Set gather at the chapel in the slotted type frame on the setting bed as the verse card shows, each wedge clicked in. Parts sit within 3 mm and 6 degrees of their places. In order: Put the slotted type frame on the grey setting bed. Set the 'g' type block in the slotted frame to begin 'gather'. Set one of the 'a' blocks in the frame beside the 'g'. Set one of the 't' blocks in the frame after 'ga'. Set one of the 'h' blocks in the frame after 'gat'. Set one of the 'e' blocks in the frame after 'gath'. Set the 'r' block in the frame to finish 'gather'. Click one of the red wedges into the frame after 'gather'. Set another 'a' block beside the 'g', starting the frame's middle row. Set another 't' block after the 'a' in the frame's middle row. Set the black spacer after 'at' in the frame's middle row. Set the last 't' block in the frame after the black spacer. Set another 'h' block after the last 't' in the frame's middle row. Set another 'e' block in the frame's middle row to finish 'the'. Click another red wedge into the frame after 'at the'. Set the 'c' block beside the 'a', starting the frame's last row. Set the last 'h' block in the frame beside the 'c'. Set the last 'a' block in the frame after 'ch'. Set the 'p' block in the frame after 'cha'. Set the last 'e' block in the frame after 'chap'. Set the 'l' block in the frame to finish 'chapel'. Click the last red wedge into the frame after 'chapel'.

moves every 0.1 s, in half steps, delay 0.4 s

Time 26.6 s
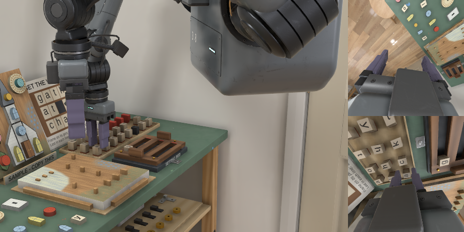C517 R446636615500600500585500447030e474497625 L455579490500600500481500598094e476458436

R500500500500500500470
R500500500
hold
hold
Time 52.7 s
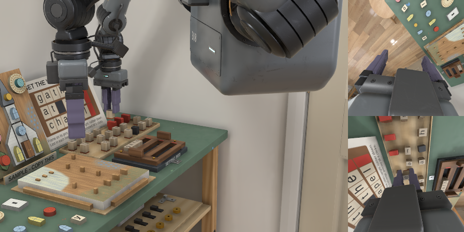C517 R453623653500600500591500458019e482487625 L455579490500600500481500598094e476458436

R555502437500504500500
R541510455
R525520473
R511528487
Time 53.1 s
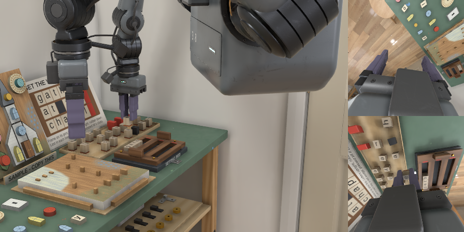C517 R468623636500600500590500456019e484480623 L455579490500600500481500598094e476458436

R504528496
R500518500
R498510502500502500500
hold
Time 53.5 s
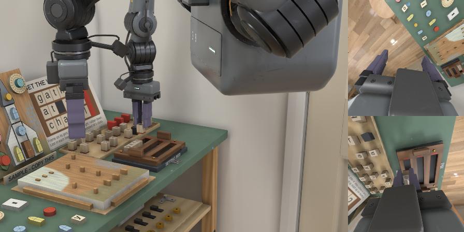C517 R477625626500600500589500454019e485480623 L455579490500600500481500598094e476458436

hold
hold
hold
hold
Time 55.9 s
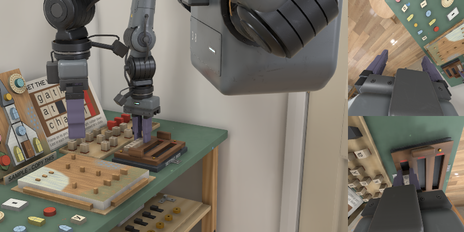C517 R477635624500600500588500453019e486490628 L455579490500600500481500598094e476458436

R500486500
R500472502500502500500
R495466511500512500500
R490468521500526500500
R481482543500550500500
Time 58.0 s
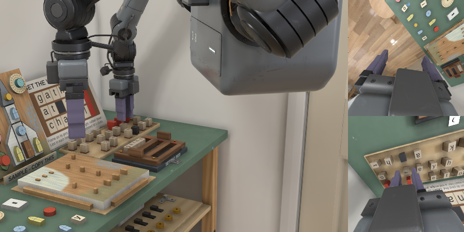C517 R461632663500600499449499414030e494499633 L455579490500600500481500598094e476458436

R500506500
R500514502
R500518500500498500500
R500518500
R500514500
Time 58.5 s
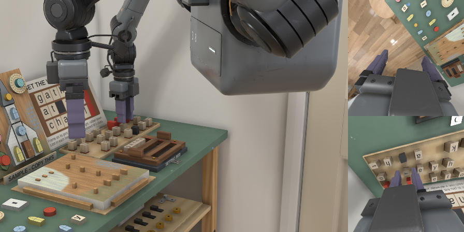C517 R461633663500600500450500414030e494500633 L455579490500600500481500598094e476458436

R500510500
hold
hold
R500500500502500500470
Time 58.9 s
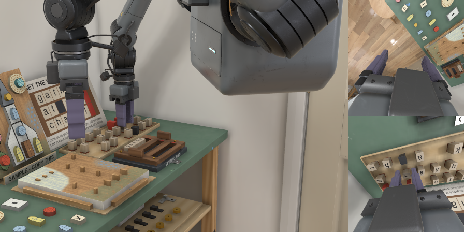C517 R461636663500600500450500413030e493503634 L455579490500600500481500598094e476458436

hold
hold
hold
hold
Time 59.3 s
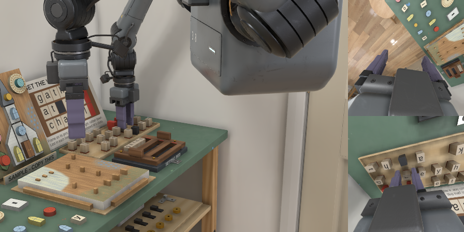C517 R461638663500600500450500413030e493504634 L455579490500600500481500598094e476458436

hold
hold
hold
R500486500
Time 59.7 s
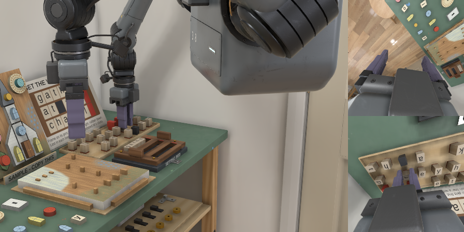C517 R461638663500600500450500413019e493504634 L455579490500600500481500598094e476458436

R500470500
R498454502
R500444500498498500500
R505450491498488500500
R512464480500474500500
R520482461500450500500
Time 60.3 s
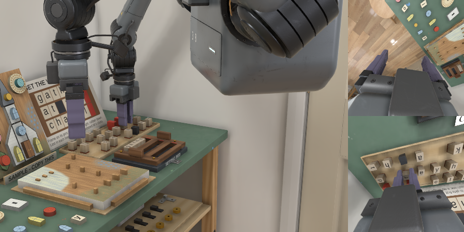C517 R461634663500600501451501413019e493501633 L455579490500600500481500598094e476458436

R530494446500428500500
R537500437500414500500
R538500431498406500500
R540500429498402498500
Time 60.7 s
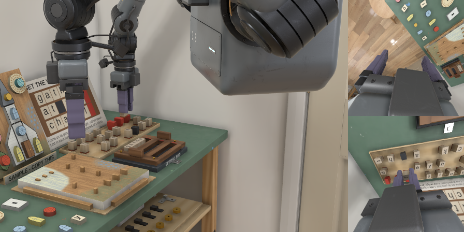C517 R462624661500600500460500409019e494491631 L455579490500600500481500598094e476458436

R540502431500404500500
R536502433500410500500
R531502440500420500500
R523510457498442500500
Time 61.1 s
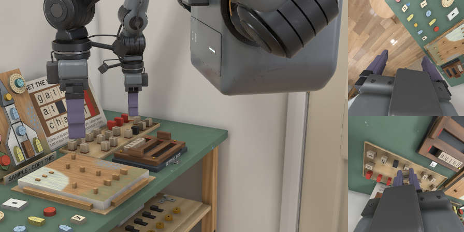C517 R470623647500600500522500403019e491483627 L455579490500600500481500598094e476458436

R515520476498464500500
R507526489500482498500
R502526496
R500520500500500500500
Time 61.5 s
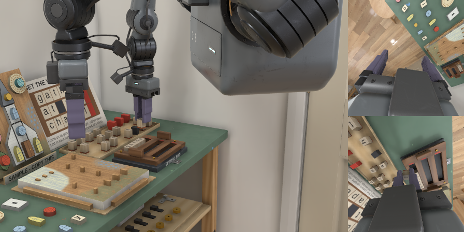C517 R478623633500600501579501439019e486479623 L455579490500600500481500598094e476458436

R500510502
R500504500
hold
hold
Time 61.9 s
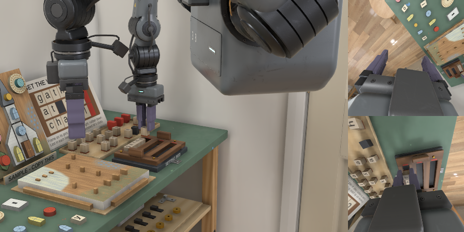C517 R480629629500600500589500454019e485483625 L455579490500600500481500598094e476458436

hold
hold
R498500500
R498504500
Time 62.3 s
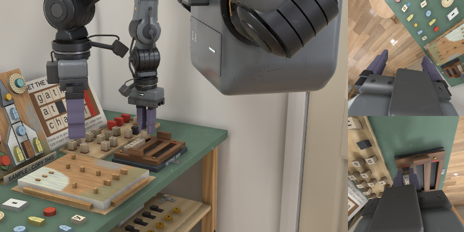C517 R480630629500600500588500453019e485485626 L455579490500600500481500598094e476458436

R498508498
R500510496
R499510494
R497510494
R498510496
R498510498
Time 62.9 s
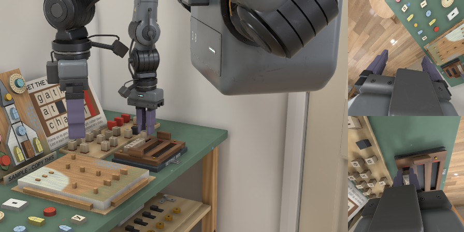C517 R479631629500600500588500453019e486486626 L455579490500600500481500598094e476458436

R500510498
R500508498
R498506498
hold
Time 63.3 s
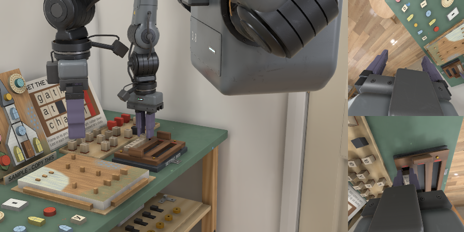C517 R479633628500600500588500453019e486488627 L455579490500600500481500598094e476458436

R500502500500500500511
hold
hold
hold
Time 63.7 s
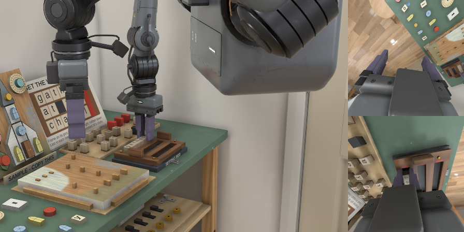C517 R479635627500600500588500453019e486490628 L455579490500600500481500598094e476458436

hold
hold
hold
hold
R500484500500500500506
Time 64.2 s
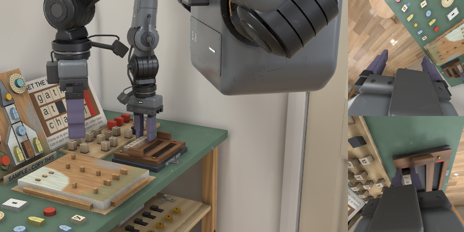C517 R479635628500600500588500453030e486490628 L455579490500600500481500598094e476458436

R498470502
R491466511
R484468522
R469480546
R453494566
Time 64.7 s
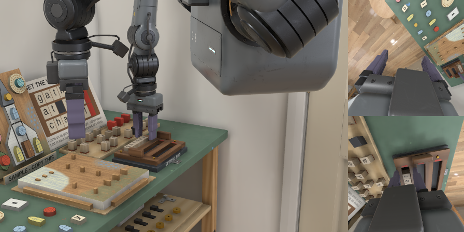C517 R479633628500600500588500453036e486489627 L455579490500600500481500598094e476458436

R443500577
R439500584
R438500588
R440500588
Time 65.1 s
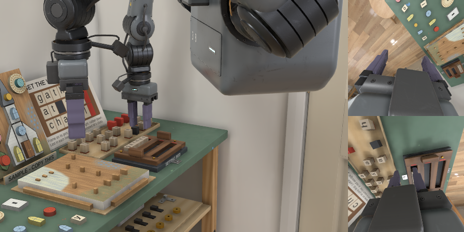C517 R473628635500600500588500453036e485483625 L455579490500600500481500598094e476458436

R443500581
R448502571
R464508551
R478514533
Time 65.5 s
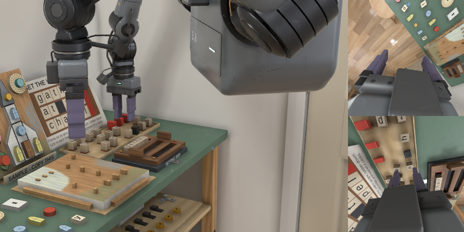C517 R460628654500600500588500453036e485489627 L455579490500600500481500598094e476458436

R490520515
R496522504
R500514500
R500506500
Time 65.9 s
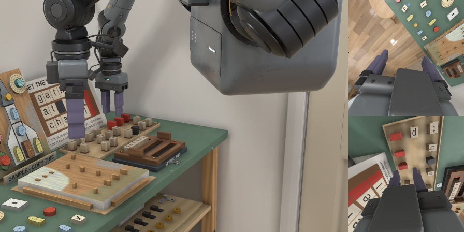C517 R450629668500600500588500453036e483498630 L455579490500600500481500598094e476458436

R500502500
hold
hold
hold
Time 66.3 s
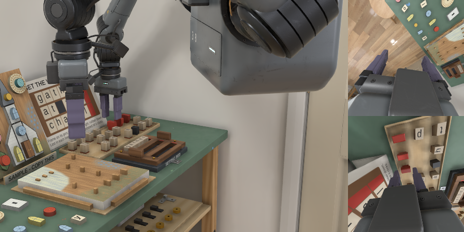C517 R449632669500600500588500453036e483504631 L455579490500600500481500598094e476458436

R500508500
R500516500
R500520498
R498518498
R500514500
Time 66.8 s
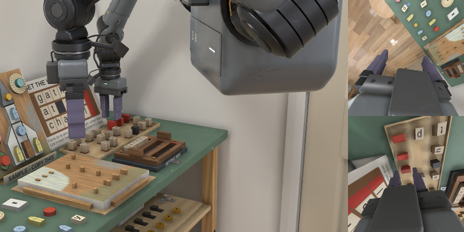C517 R449633669500600500588500453036e483504631 L455579490500600500481500598094e476458436

R500510502
hold
hold
hold
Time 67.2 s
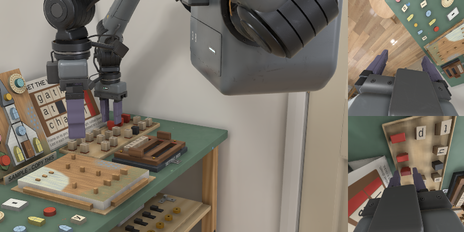C517 R449636669500600500588500453036e484508632 L455579490500600500481500598094e476458436

R500500500500500500464
R500502498
hold
hold
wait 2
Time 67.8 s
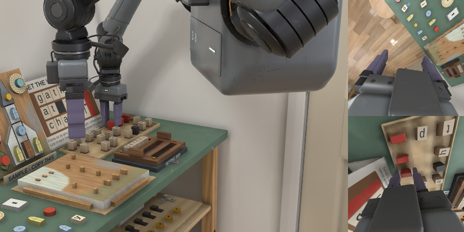C517 R449638669500600500588500453036e484509632 L455579490500600500481500598094e476458436

hold
hold
R500486500
R500468502
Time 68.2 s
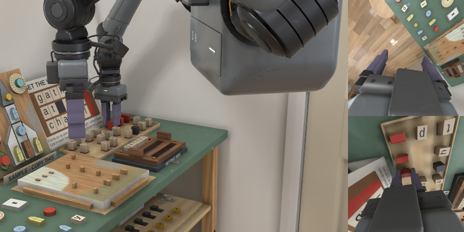C517 R449638669500600500588500453027e484509632 L455579490500600500481500598094e476458436

R498450502
R502442498
R509450489
R518464478
R533482456
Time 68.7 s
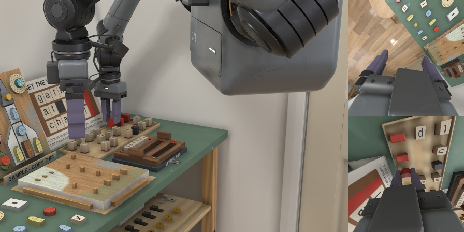C517 R449635669500600500588500453027e484506631 L455579490500600500481500598094e476458436

R549494438
R560500425
R563500418
R563500416
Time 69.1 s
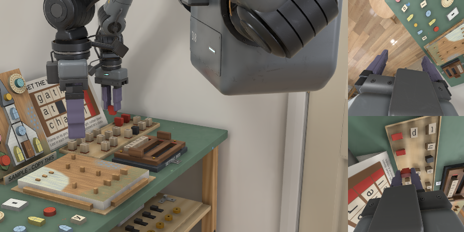C517 R451624666500600500588500453027e483494628 L455579490500600500481500598094e476458436

R563500418e500470486
R559500423
R552502431
R537508451
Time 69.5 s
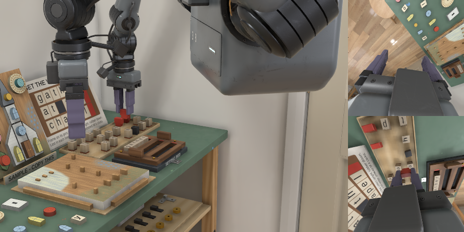C517 R463623650500600501588500453027e486484625 L455579490500600500481500598094e476458436

R523514471
R510518485
R504518496
R500512500
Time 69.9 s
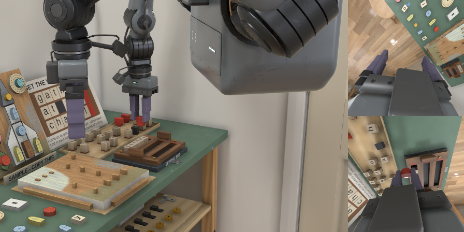C517 R476623633500600500588500453027e486479623 L455579490500600500481500598094e476458436

R500506500
hold
hold
hold
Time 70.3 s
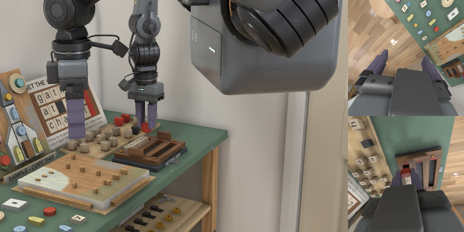C517 R480627629500600500588500453027e486481625 L455579490500600500481500598094e476458436

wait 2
R500502500
R500506500
R500510500
R500510502
R500510502
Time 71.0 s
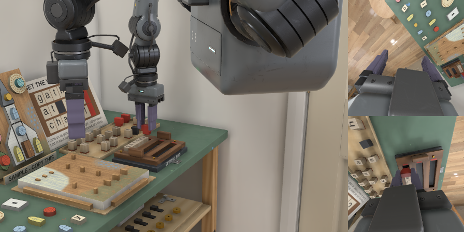C517 R480628629500600500588500453027e486482625 L455579490500600500481500598094e476458436

R500510500
R500510500
R500510500
R500508500
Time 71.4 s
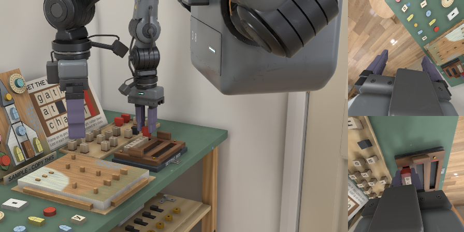C517 R480630629500600500588500453027e486484626 L455579490500600500481500598094e476458436

R500508500
R500512500
R500516500
R500516500
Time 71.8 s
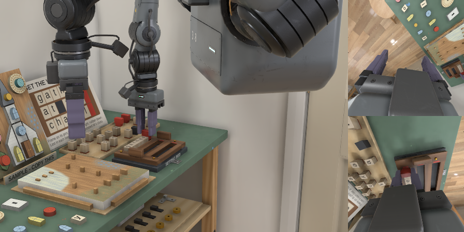C517 R480632629500600500588500453027e487486627 L455579490500600500481500598094e476458436

R500514500
R500510500
R500510500
R500512500
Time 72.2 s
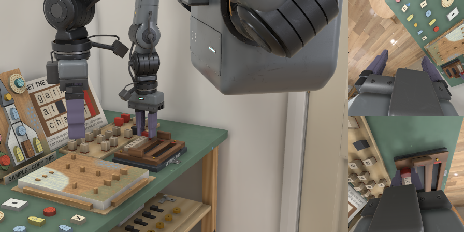C517 R480634629500600500588500453027e487488628 L455580490500600500481500598094e476458436

hold
hold
R500506500
R500500500500500502510
R500500500500500502507
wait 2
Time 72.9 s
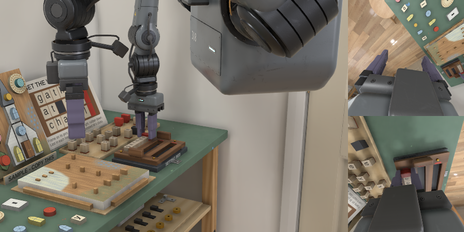C517 R480634629501600500588499453027e487489628 L455580490500600500481500598094e476458436

hold
hold
hold
hold
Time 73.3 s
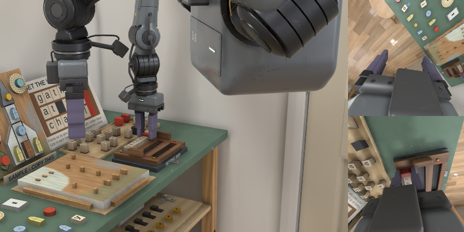C517 R480634629500600500588500453036e487489628 L455579490500600500481500598094e476458436

R500486500500500500496
R498474502
R491470513
R485474526
R471484548500498500500
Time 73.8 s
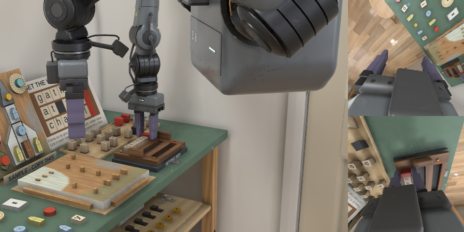C517 R480634629500600500588500453029e487489628 L455579490500600500481500598094e476458436

R458494567500496500500
R450500572
R452502570500496500500
R466508552
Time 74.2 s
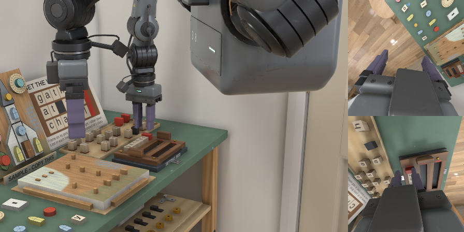C517 R477628633500600500589500454030e486483625 L455579490500600500481500598094e476458436

R480516533
R490520515
R498520504
R500514500
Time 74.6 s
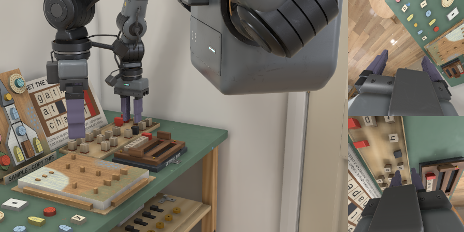C517 R467628649500600500590500456030e486486627 L455579490500600500481500598094e476458436

R500508498
hold
hold
hold
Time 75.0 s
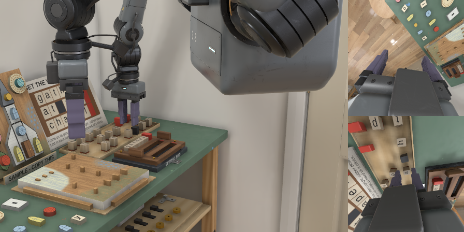C517 R465632652500600500590500456030e486492629 L455579490500600500481500598094e476458436

R500508500
R498514500
R500518500
R500518500
R500514500
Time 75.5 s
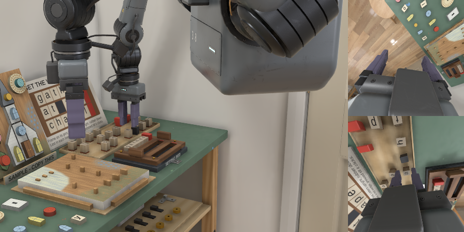C517 R465633651500600500590500456030e486493629 L455579490500600500481500598094e476458436

R500510500
hold
hold
R500500500500498500470
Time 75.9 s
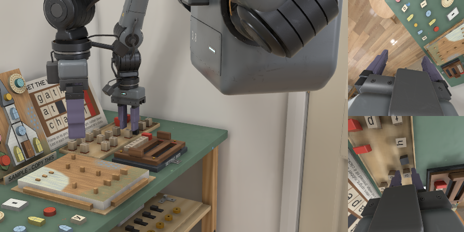C517 R465636651500600500590500456030e486496630 L455579490500600500481500598094e476458436

hold
hold
hold
hold
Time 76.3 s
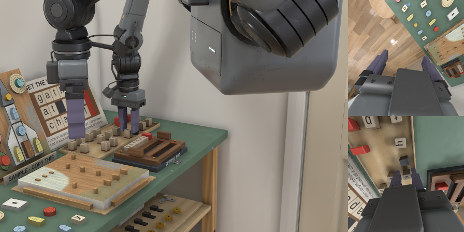C517 R465638652500600500590500456030e486497630 L455579490500600500481500598094e476458436

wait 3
R500486500
R500470500
R498454502
R500444498
